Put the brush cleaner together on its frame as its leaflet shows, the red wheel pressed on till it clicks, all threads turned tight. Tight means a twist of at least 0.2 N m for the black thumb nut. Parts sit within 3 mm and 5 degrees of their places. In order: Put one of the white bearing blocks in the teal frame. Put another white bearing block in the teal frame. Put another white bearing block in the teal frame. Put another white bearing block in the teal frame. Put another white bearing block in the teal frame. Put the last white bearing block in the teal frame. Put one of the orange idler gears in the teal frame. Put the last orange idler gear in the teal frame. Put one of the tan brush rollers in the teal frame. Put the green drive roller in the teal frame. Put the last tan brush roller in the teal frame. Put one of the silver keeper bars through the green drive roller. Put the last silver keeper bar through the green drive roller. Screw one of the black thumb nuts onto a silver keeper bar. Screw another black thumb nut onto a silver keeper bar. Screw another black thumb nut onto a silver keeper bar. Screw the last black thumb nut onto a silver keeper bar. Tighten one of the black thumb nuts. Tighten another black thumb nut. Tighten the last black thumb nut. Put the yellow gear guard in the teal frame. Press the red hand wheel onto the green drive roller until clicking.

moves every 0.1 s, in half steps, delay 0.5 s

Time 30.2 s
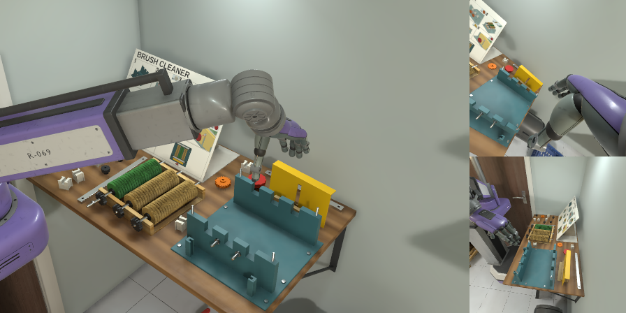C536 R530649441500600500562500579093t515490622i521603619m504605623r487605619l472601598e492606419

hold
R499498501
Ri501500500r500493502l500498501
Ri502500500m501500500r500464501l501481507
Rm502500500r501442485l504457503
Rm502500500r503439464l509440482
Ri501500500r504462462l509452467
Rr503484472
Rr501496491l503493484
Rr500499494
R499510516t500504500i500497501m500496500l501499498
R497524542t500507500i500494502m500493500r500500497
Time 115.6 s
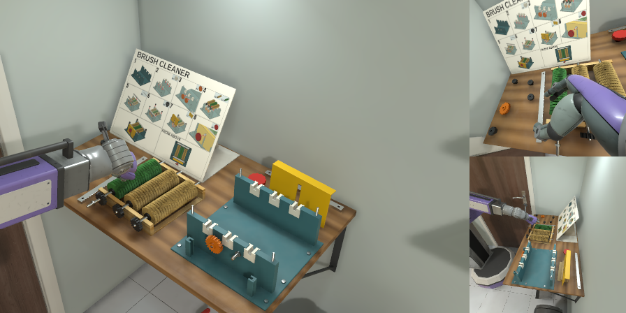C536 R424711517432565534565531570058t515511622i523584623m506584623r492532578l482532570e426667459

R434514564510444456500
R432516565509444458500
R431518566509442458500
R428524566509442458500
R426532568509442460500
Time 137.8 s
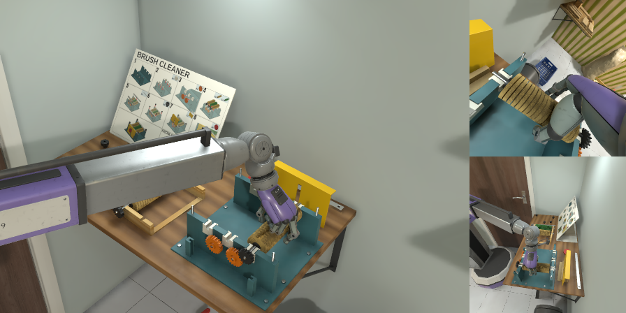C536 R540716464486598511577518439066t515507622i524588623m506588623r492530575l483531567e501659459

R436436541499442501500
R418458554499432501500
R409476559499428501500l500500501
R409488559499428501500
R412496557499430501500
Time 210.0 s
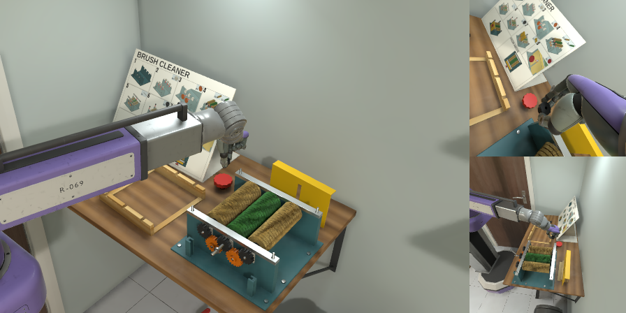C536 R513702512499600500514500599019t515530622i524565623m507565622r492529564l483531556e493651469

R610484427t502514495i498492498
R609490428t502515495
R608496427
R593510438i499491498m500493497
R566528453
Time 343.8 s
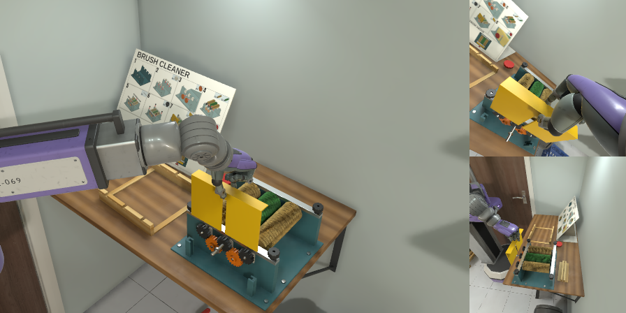C536 R508678450502600502562498579006t515528622i515565623m507533570r492529565l483531557e468631423

R496526504506502497500
R497534503
R499532501
R500530500
R500524500
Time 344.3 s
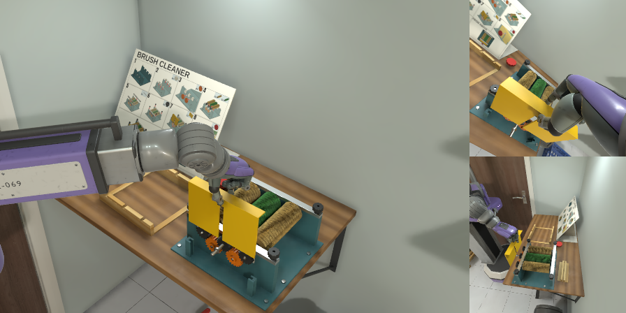C536 R508679450502600502561498579006t515528622i515565623m507533570r492529565l483531557e468633422

R499514499
hold
hold
hold
R499510501500500497500
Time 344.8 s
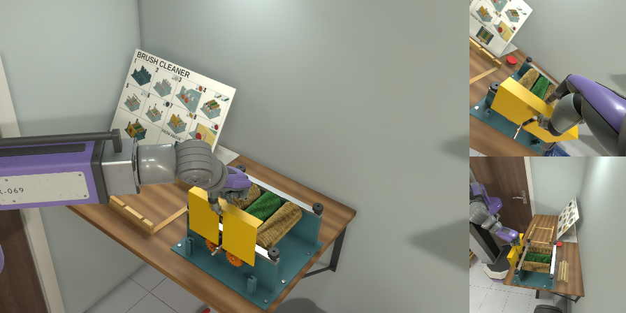C536 R508688450503600504562495578006t515528622i515565623m507533570r492529565l483531557e467640422

R499522501497500494500
R496528501497500494500
R496526501497498494500
R497514500
hold
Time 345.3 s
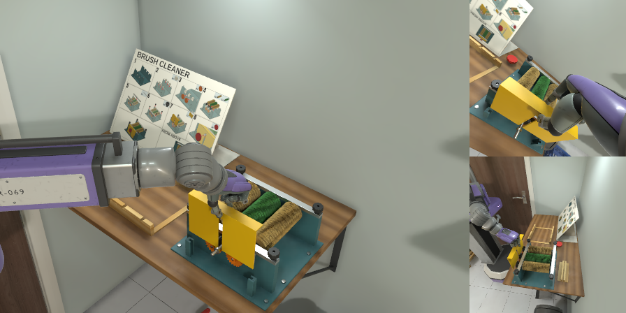C536 R508689450503600504562495578006t515528622i515565623m507533570r492529565l483531557e467641422

hold
R501504499500502500500
R501510499
R500512500
R497510500
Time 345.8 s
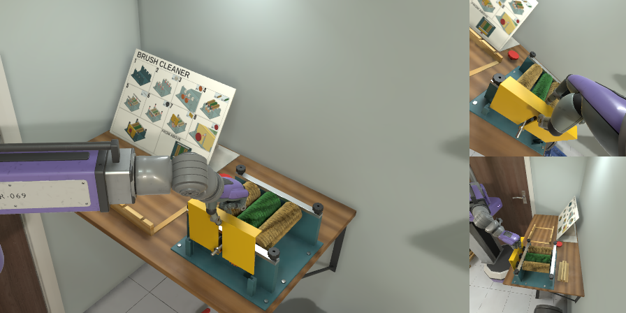C536 R507694450507600502561494579006t515528622i515565623m507533570r492529565l483531557e465645423

R497506500
hold
hold
hold
R499498501
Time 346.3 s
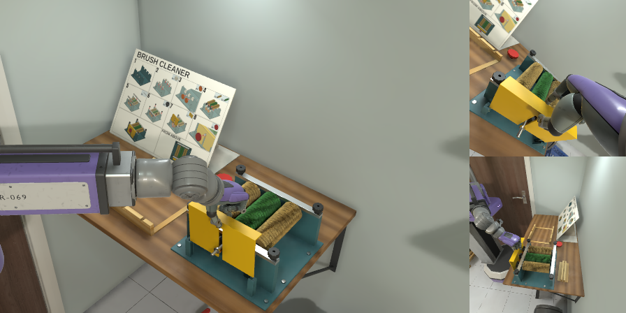C536 R507697450507600502562494578006t515528622i515565623m507533570r492529565l483531557e465647423

R497500503500500503500
R497504503501500504500
R500506500503500503500
R500508497503500503500
R500506497
R500504500
R500500500
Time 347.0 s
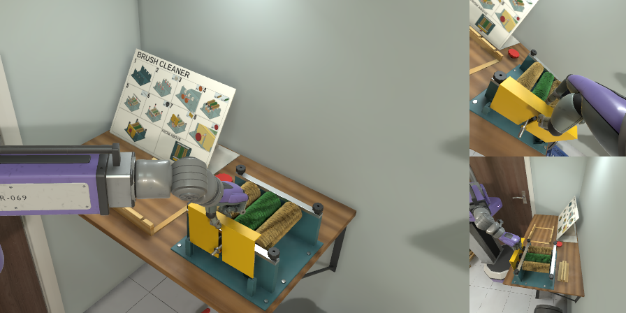C536 R507697451506600502562495578006t515528622i515565623m507533570r492529565l483531557e465648423

hold
hold
R501508499
R504520496501500501500
R504532496
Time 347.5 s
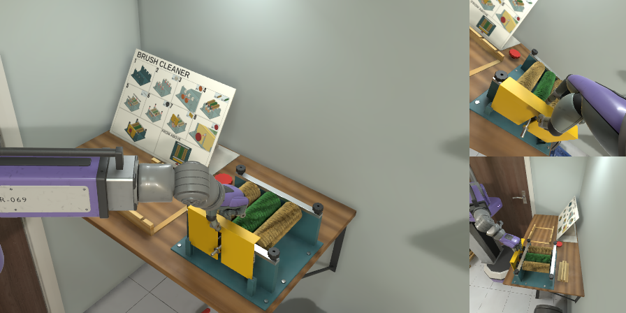C536 R507699450504600503562495578006t515528622i515565623m507533570r492529565l483531557e466649422

R501536499
R500538500
R499534499
R499522499
hold
R500500500
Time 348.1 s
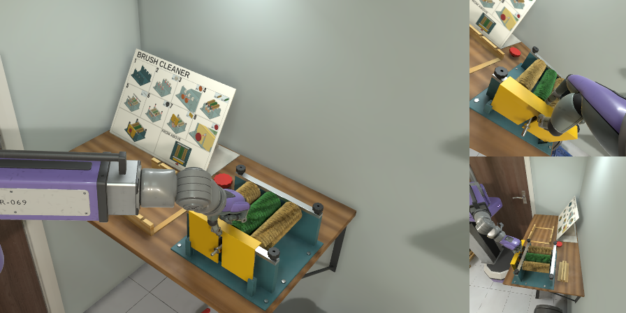C536 R508704450503600504562495578006t515528622i515565623m507533570r492529565l483531557e467654422

hold
hold
hold
Rt501507499i501494499r500500498
Rt500502500i500498500r500500499
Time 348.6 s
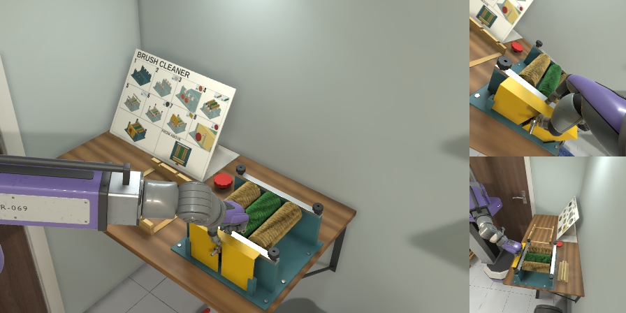C536 R508710450504600504562495578006t515528622i515565623m507533570r492529565l483531557e467658421

Rt500500499i500501500r500500501
Rt500500499r500500501
Rt500500499i500501500
Rt500499500i500501500r500500499
Rt500497500i499503500
Rt500494500i499509500m500500504r500500503l500500502
Rt500493500i500509500m500501505r499501506l500499506
Rt500496500m500502511l499501509
Rm500501506l500501505
Rm500501504r500501503l500501503
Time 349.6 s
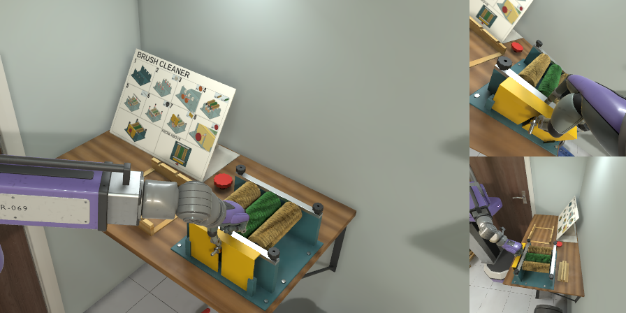C536 R508710450504600504562495578010t515525622i515567623m507533570r493529565l483531557e467658422

R497494500m500501503r500501503l500501502
R497468500r500501503
R500440500m499501503r499501503l500501502
R500422500m499501503r499501503l500501505
R500424500m500501503
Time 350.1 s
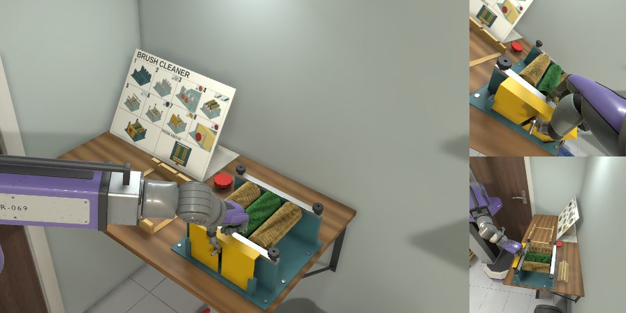C536 R508710450504600504562495578021t515519622i515576623m507534579r492530572l482531564e467658422

R500448500m500501503l500500502
R500480500m500501503l500500501
hold
hold
hold
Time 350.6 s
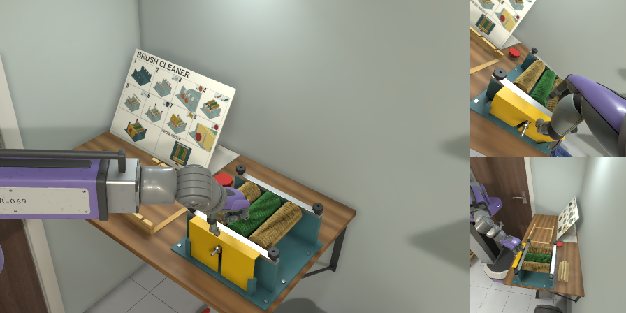C536 R508696450504600504562495578022t515519622i515576623m506535584r491532578l482532569e467647422

hold
R500500500
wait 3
Rt500499501i500501500m500500501
Rt500493502i501508500m499505509
Rt500483502i504518499m498525528
Rt500476500i507523497m498545533
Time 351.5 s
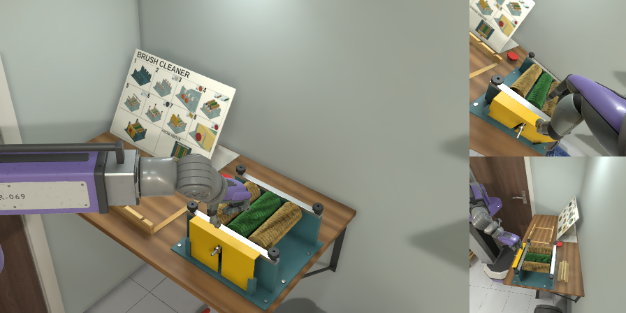C536 R508694450504600504562495578022t515519622i515576623m506536587r491532578l482532570e467645422

Rt500478498i506519496m499555524
Ri505511497m502544510
Rm502527502
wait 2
R499496530t500505500i500497501m500496499
R499494564t500509500i500494502m500491499
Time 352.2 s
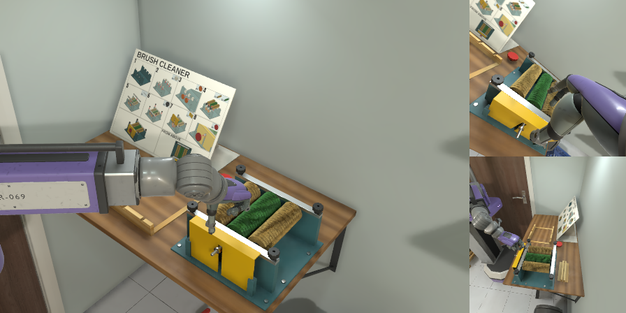C536 R508694450504600504562495578085t515493622i522601620m504587623r491532578l482532570e467645422

R499496600t500511501i500491503m500489500
R497498622499498501500t500511500i500490502m500489500
R497500636t500505500i500496501m500495500
R497502639499500501500t500503500i500497501m500496500
R497508636t500502500i500496501
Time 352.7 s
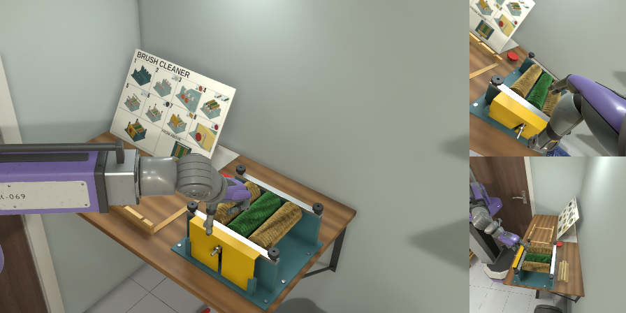C536 R508694454504600504562495578093t515493622i524602620m506602623r491532578l482532570e467645426

R497514639499500501500i500494501m500498500
R496524634t500499500i499500500
R496534634t500499500i499500500
R497548627501500501500t500501500i500501500
R499560617
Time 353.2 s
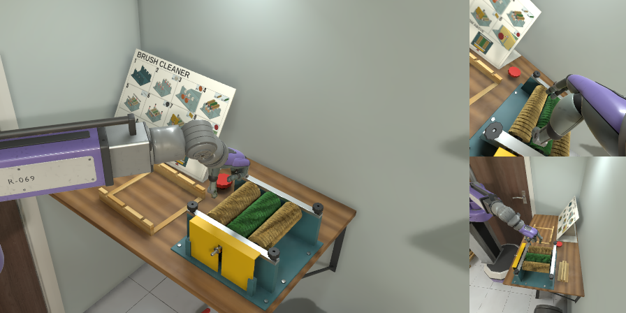C536 R508694485502600502562497579072t515504622i524593622m506590623r491532578l482532570e469645454

R499582600500500500500
R499598581500500500500i500499500
R499596547
R499582518
R500550503500500500500
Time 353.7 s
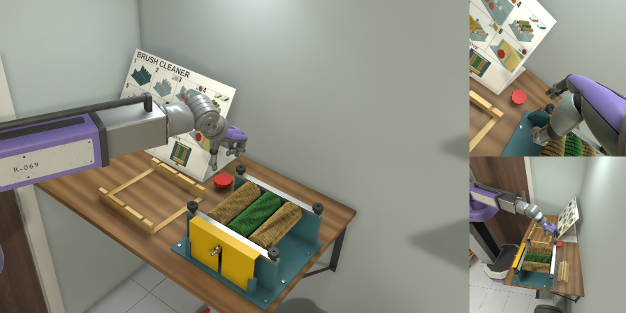C536 R507703518501600501562499579069t515505622i523590623m506589623r491532578l482532570e472653483

hold
R500500497
hold
hold
hold
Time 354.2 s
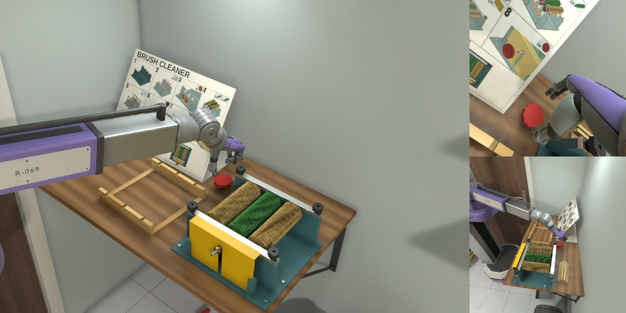C536 R507725533500600500562500579067t515506622i524589623m506589623r491532578l482532570e473670494

hold
R500498497
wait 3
R497514497
R497530497
R497540497
R499536499
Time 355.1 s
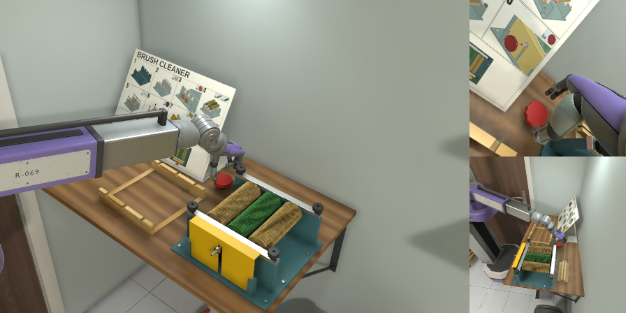C536 R507726533500600500562500579067t515506622i524589623m506589623r491532578l482532570e473671494

R499524499500498500500
hold
hold
hold
hold
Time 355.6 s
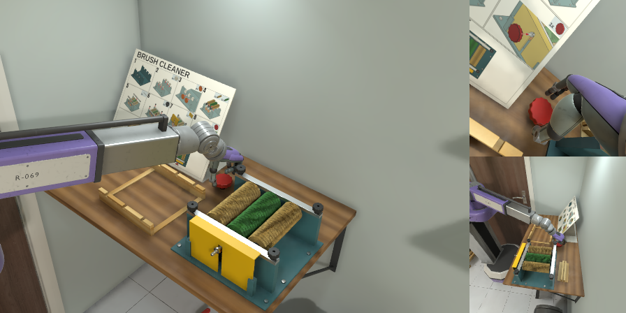C536 R507733532500600500562500579067t515506622i524589623m506589623r491532578l482532570e473677493

Rt500502500i500497500m500498500
Rt500505500i500494500m500495500
Rt500508500i500494500m500492500
Rt500510500i500494500m500495500
Ri500494500m500495500
Rt500502500i500498500m501500500
Rt500503499i500495500m500496499r500499498l501500500
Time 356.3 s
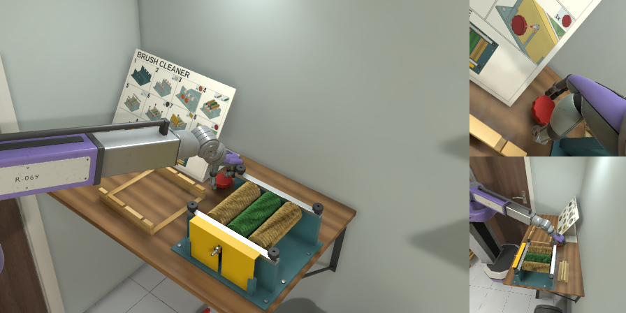C536 R507734532500600500561500579063t515508622i523586623m506587623r491532578l482532570e473678493

Rt501512498i499491500m500492499r501499496l501499496
R499494499501502501500t502518497i499488500m500489498l502499496
R500468497506506503500i499490499m500491498r500499496l502499496
R500438494511512508500t502521496i499487499m500489498r500499496l502500496
R500406486521526518500t502522495r500499496l501499496
R500390477528538528500r500499496l501499496
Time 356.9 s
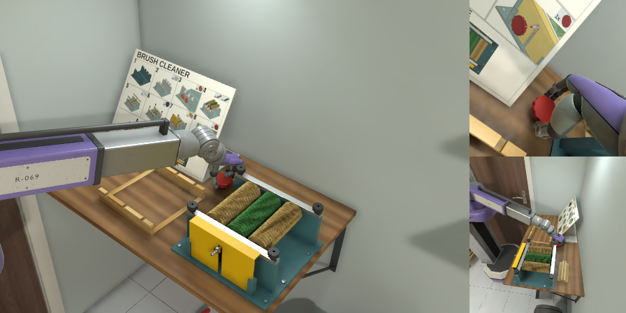C536 R507734532500600500561500579052t515514622i524581623m506581623r491531578l482532569e473678494

R500384466535546535500r500499496l500499496
R499390453537550540500
R496402442535550541500r500499496
R493412431534550542500r500499496l500501499
R490426422533550544500
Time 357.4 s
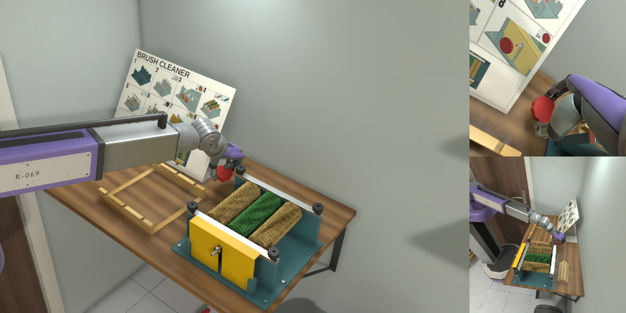C536 R507721531492599511571498570049t515514622i524579623m506579623r492530572l484531562e473665488

R489440415531548548500r500500496l500501499
R489456412530548547500
R487466408528548548500
R486476407528546548500
R486484407527546550500
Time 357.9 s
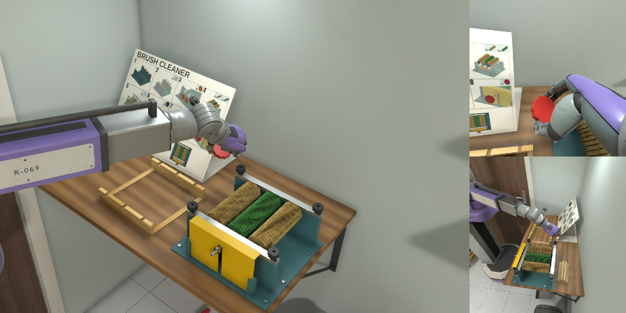C536 R505695519473584548593511535049t516515622i524579623m506579623r492528567l483530558e471650468

R487494408525546551500
R489500409525544551500
R492508409527544552500
R496512414524544552500
R501518414525542554500
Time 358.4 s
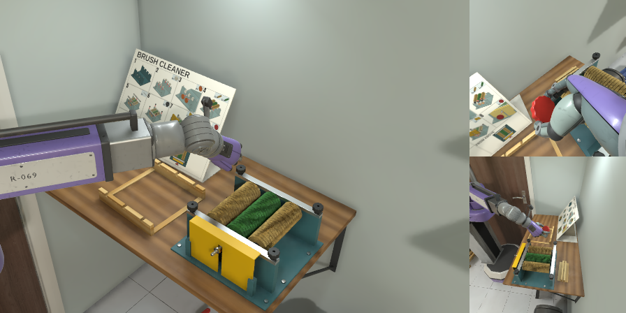C536 R502684498471554579589545502049t516515622i524579623m506579623r492528565l483531557e466647445

R506522415525542554500
R506526412525542554500
R503528415524540552500
R501534414525540557500
R499538417525540557500
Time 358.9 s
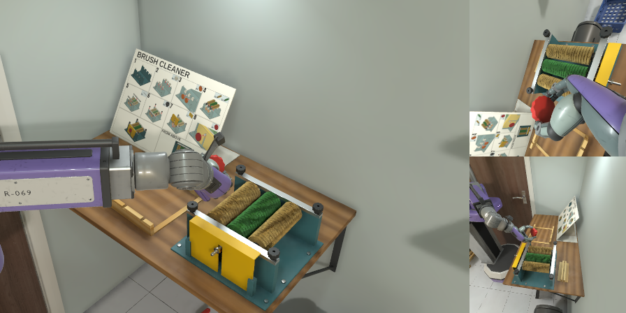C536 R500684476489524596558581487049t516515622i524579623m506579623r492528565l483531557e462651425

R493542419527538555500
R486546421527538555500
R479554425527536555500
R473562431528534557500
R466572446530530558500
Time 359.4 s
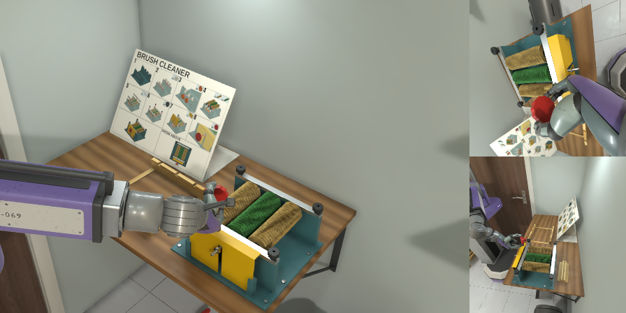C536 R502691454519502598510599496049t516515622i524579623m506579623r492528565l483531557e461660407

R463578463530526558500
R475570489523518545500
R490554507516510533500
R500532511507504518500
hold
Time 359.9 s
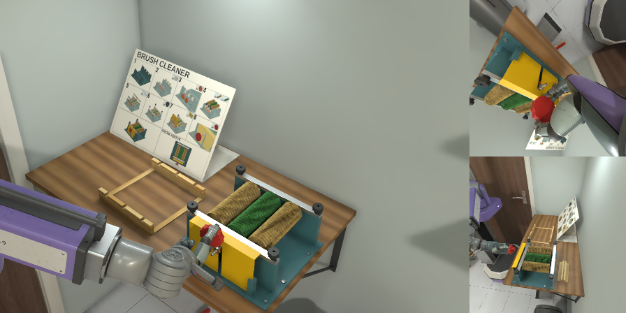C536 R498704435551495586465590525049t516515622i524579623m506579623r492528565l483531557e456674391

hold
R499498501
hold
hold
hold
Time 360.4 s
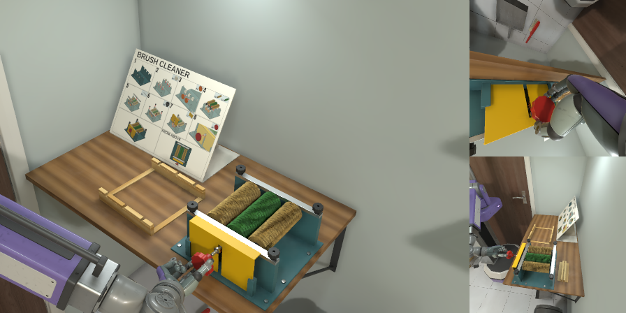C536 R495718433562499579445571544049t516515622i524579623m506579623r492528565l483531557e455686389

R500500503
hold
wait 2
R503498508
R510498518503500500500t501520496r500501498
R516500524
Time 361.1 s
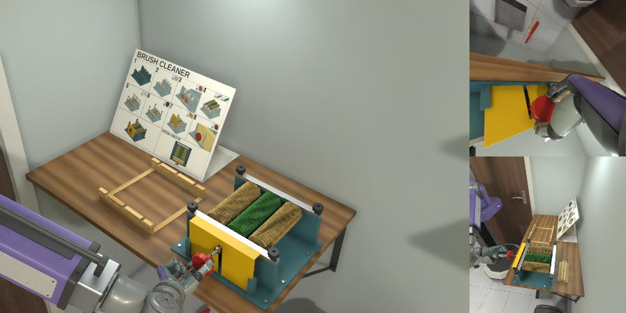C536 R495718433561500579444571543049t516515622i524579623m506579623r492528565l483531557e455685389

R517500523
R510500516
hold
hold
R500498500
hold
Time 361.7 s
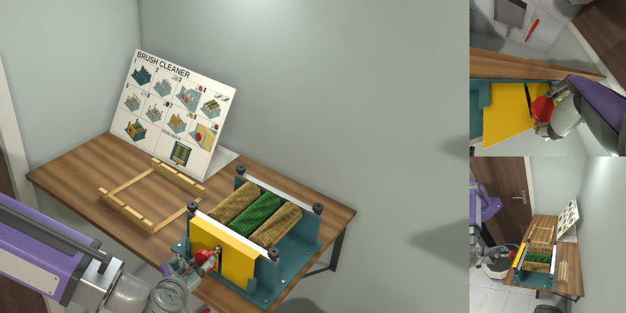C536 R497718437561499579444570544049t516514622i524579623m506579623r492529564l483531557e458686392

R501500504500502500500
R507500510
R510498513499502501500
R510498513
R507500510
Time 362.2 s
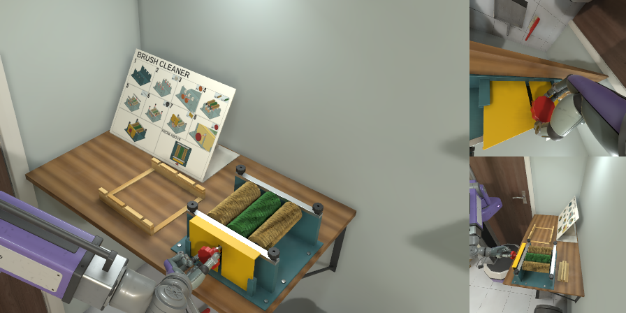C536 R498718438561499579444570544049t516514622i524579623m506579623r492529564l483531557e458686393

hold
R504500504
R499500499
R494500494
R492500492
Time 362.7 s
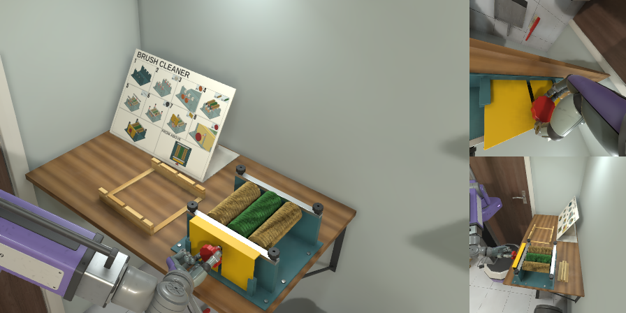C536 R499718439562500578444570544049t515514622i524579623m506579623r492529564l483531557e459686394

R493500490
hold
hold
R496500496t501511498i500494499m500495499r500500499
Rt501500500i500501500m500501500r500500501
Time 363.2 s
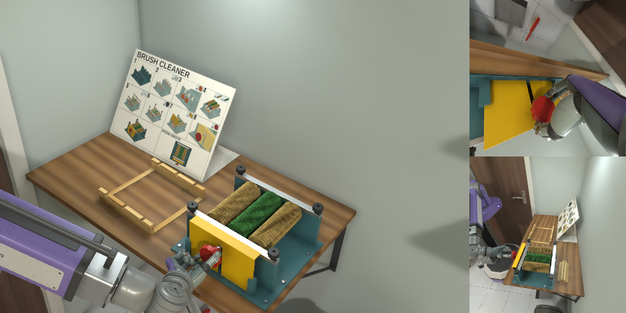C536 R498718439562500578445570544049t515514622i524579623m506578623r492529564l483531557e458686393

Rt500499500r499500500
Ri500501500m500501500r500500499
Rt500500499i500501500m500501500r500500499
Rt500499500i500501500m500501500
Rt500495500i500505500m500505500r500500501
Rt500492500i500508500m500508500r500500503l500500502
Rt500494500r500499506l500500509
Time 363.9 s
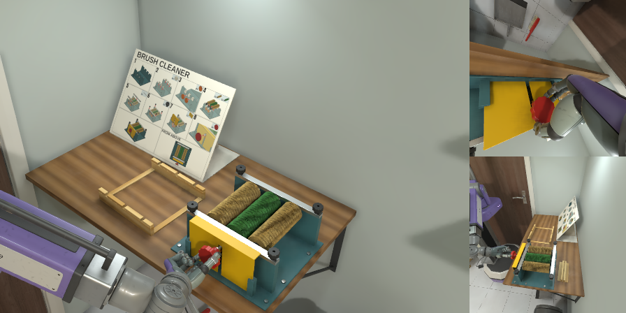C536 R498718438562500578445570544053t515512623i524580623m506580623r492529565l483531557e457686393

Rt500498500r499501509l500500506
Rt500501500l499501509
Rm500501500r499502505
R494498492l500501503
R480498475r500501502l500501502
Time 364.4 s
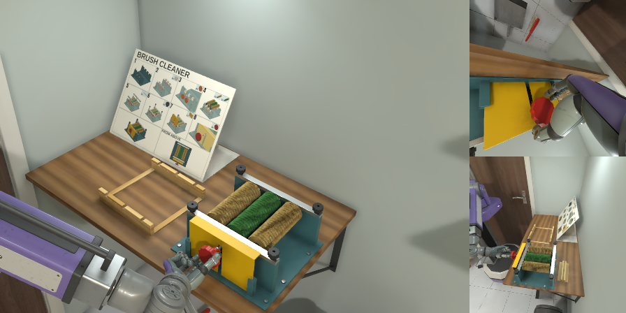C536 R498718438562500578445570544068t515505622i524588623m506587623r492529568l483531560e457686393

R476492456r500501502l500501502
R483482443
R504466439l500500502
R525452441
R537448449
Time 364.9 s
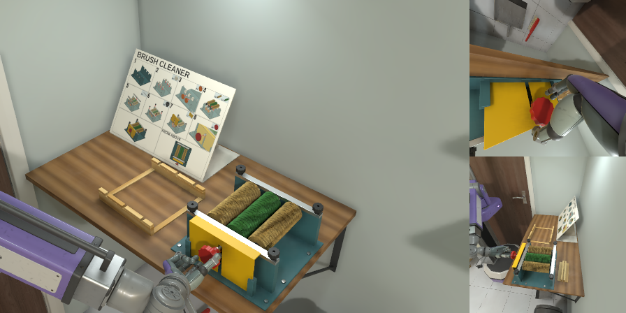C536 R496718436563500578445570545068t515506622i524589623m506589623r491531577l482532568e456686391

R537456463
R528468477
hold
hold
hold
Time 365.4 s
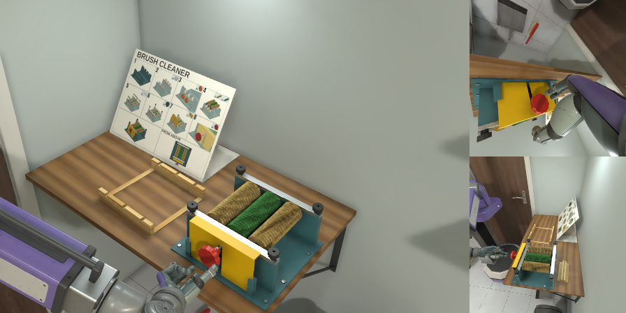C536 R498709421562500578444570544068t515506622i524589623m506589623r491531578l482532570e458679380

hold
hold
hold
hold
hold
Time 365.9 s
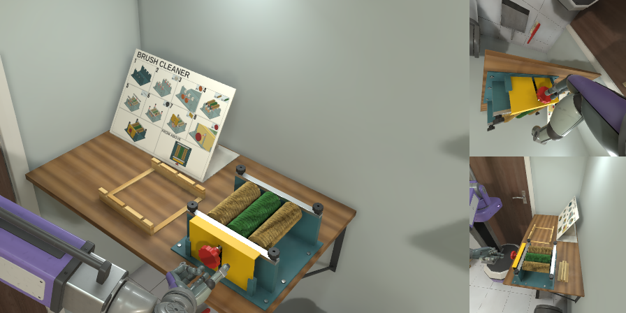C536 R502705418562500578444570544068t515506622i524589623m506589623r491531578l482532570e461676377

hold
hold
R500498500
hold
hold
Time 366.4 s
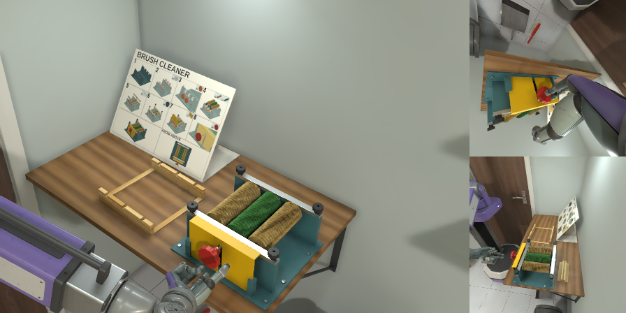C536 R502705418562500578445570544068t515506622i524589623m506589623r491531578l482532570e461676377

hold
